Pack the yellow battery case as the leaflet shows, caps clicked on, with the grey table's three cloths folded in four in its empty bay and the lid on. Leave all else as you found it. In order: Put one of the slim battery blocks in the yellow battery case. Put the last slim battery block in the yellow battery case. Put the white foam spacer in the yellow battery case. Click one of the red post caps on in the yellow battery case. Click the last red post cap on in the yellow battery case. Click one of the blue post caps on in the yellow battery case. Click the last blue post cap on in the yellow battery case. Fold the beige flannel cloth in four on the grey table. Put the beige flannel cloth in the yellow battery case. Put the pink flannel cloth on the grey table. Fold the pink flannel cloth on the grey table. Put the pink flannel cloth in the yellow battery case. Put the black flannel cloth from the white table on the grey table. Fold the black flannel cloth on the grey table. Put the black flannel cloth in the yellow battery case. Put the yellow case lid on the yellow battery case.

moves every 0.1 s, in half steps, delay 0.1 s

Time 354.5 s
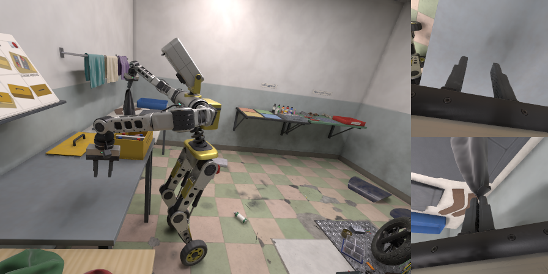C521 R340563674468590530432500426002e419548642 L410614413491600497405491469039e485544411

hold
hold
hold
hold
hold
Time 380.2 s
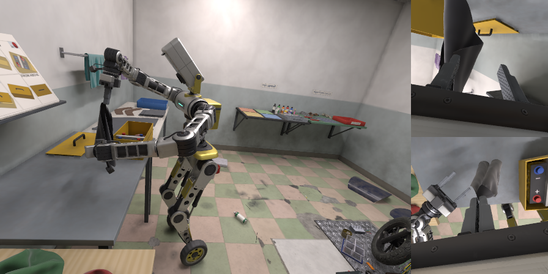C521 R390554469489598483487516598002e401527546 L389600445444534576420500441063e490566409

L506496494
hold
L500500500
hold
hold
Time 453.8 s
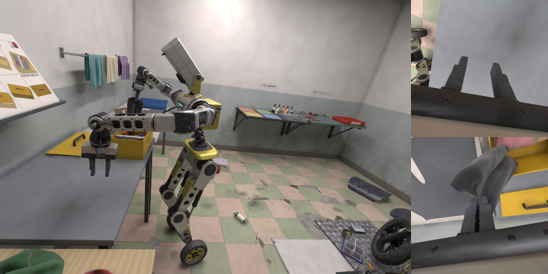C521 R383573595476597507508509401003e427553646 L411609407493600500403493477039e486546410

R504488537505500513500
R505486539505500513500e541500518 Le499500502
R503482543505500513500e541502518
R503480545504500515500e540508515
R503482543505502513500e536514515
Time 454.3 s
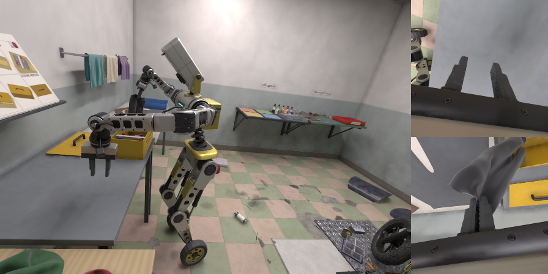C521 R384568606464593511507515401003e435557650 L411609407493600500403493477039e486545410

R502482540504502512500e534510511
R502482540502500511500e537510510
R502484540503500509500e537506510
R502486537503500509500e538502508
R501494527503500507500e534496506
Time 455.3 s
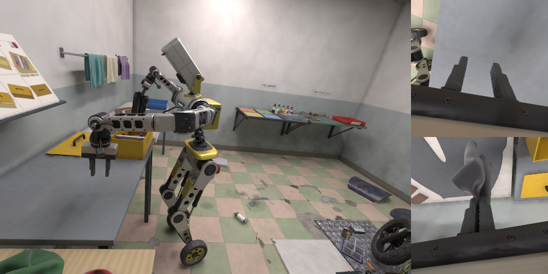C521 R386567618456589514505518402003e452558654 L411609407493600500403493477039e487546410

R507538476495500487500e499480502
R507538476496500485500e496484499
R507538476496500485500e491488499
R507538476495500487500e488492497
R506536473495500487500e483494496
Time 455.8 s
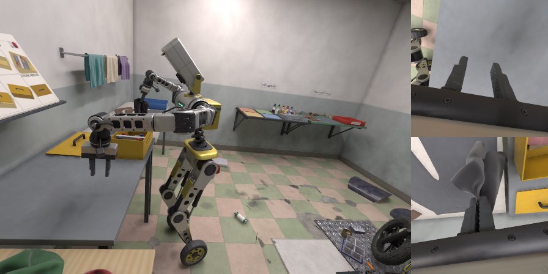C521 R387578612469594510507513401003e451553654 L411609407493600500403493477039e487546410

R507532471496500485500e478496497
R505526467496500485500e467502495
R506522463495500487500e465498491
R505516460495500487500e461500490
R506512458496500485500e456500487
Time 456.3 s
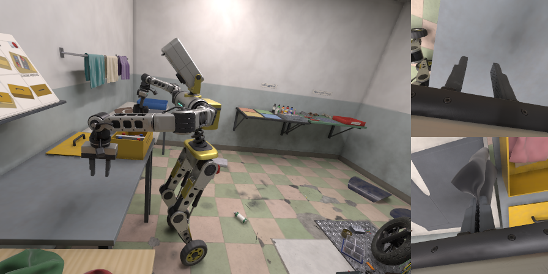C521 R389586603482598506509507401003e444552653 L411609407493600500403493477039e487546410

R505512457496500485500
R505512457496500485500
R505510457495500487500
R506512456495500489500
R505514457497500491500
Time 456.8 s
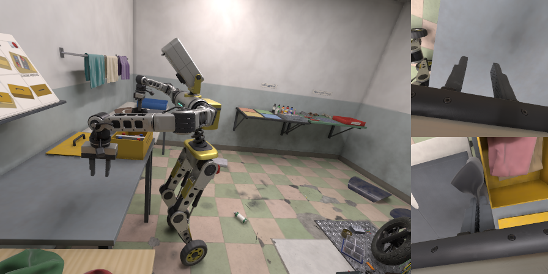C521 R390589591495600502509502400003e432552649 L411609407493600500403493477039e487546410

R505514457497500493500
R503516459498500496500
R505518460
R504518462
R504518462
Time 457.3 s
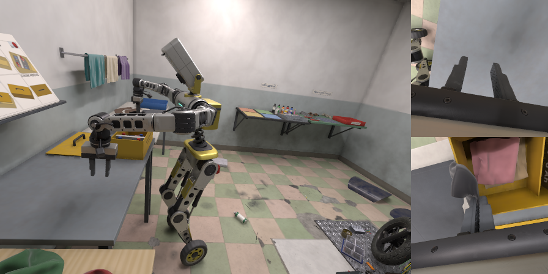C521 R392594579500600501509501400003e422553644 L411609407493600500403493477039e487546410

R503518459
R503518459
R504516462
R503516463e472500477
R503516466e474498478
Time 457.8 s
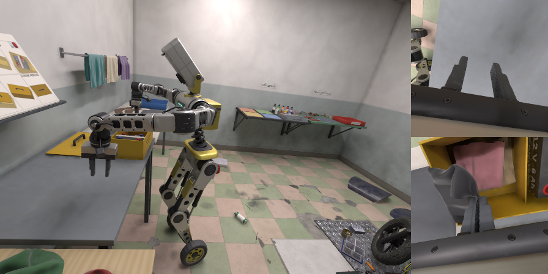C521 R393599568500600501509501400003e413555637 L411609407493600500403493477039e487546410

R503514471
R501510474
R501508477
R503508481
R503506485
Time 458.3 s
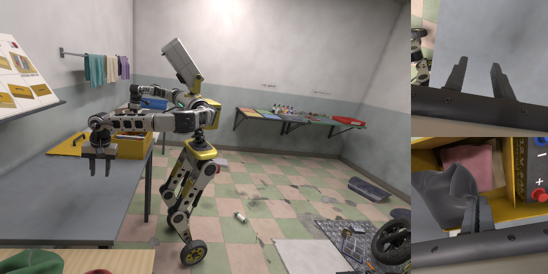C521 R393602561500600500509500400003e407556631 L411609407493600500403493477039e487546410

R501504491
R499502494
R499502497
hold
hold
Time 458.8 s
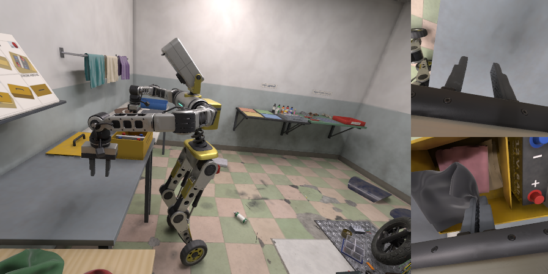C521 R393603559500600500509500400003e405556629 L411609407493600500403493477039e487546410

hold
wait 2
R501500498
R501502496
R501504491
R502506487
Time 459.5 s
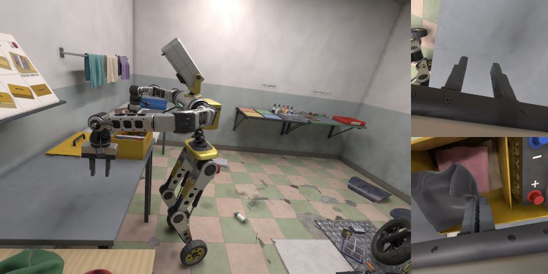C521 R394603558500600500509500400003e405556629 L411609407493600500403493477039e487546410

R504508483
R505510479
R506510477
R505510475
R505510475
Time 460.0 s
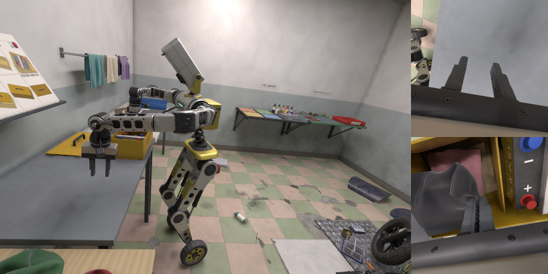C521 R395605554500600500509500400003e402558625 L411609407493600500403493477039e487546410

R505508475
R505506475
R505506475
R503506473
R503504473
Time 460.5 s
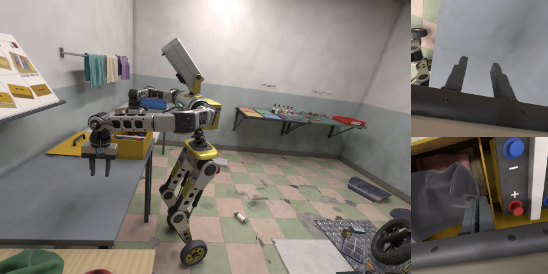C521 R396608546500600500509500400003e397559618 L411609407493600500403493477039e487546410

R504504476
R504504476
R503502481
R503502485
R502502489
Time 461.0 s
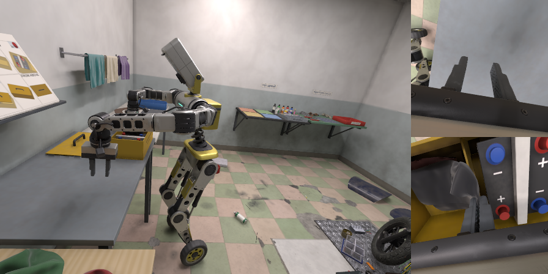C521 R397609540500600500509500400003e394560611 L411609407493600500403493477039e487546410

hold
R499500497
hold
hold
hold
R501500503
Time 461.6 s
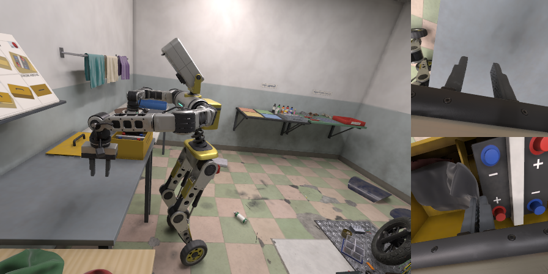C521 R397609538500600500509500400003e393561610 L411609407493600500403493477039e487546410

R499502504
R500504507
R501506510
R500510514
R498512518
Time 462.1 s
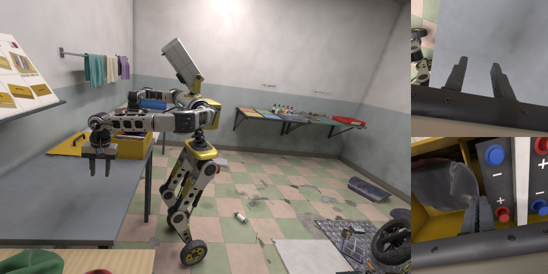C521 R397610540500600500509500400003e394561611 L411609407493600500403493477039e487546410

R497514522
R498514525
R498514525
R498514525
R498512528503500499500
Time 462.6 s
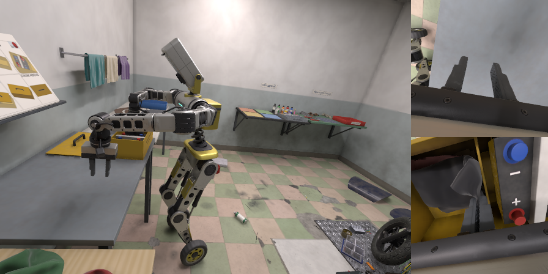C521 R396614547500600500509500400003e397562618 L411609407493600500403493477039e487546410

R499508531
R499506531504500501500
R499504531504500501500
R498504532507500500500
R498506532507500500500
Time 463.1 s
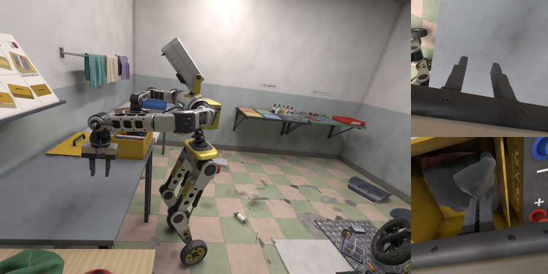C521 R396616555500600504509504401003e402562624 L411609407493600500403493477039e487546410

R499510531509500501500
R500512529509500501500e508492513
R499512531509500501500
R497512529509500501500
R499516526509502501500
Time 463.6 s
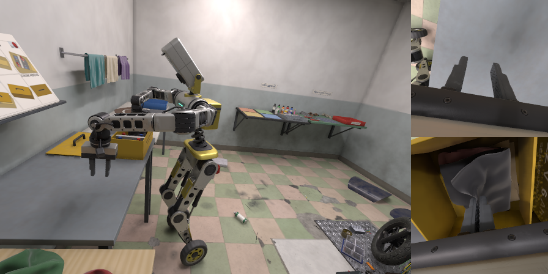C521 R396618563499599511509511401003e404560628 L411609407493600500403493477039e487545410

R499518526509502501500
R499516523507500500500
R499514519506500502500
R498514513506500502500
R501510510
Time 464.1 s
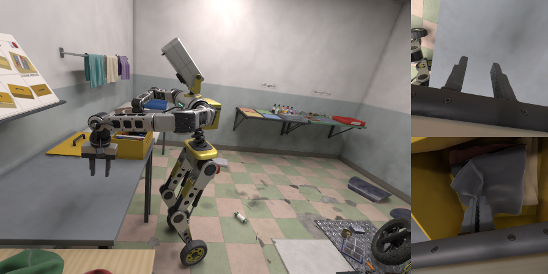C521 R395623569498598519509519402003e406561630 L411609407493600500403493477039e486546410

R500506507503500499500
R499504504
hold
hold
hold
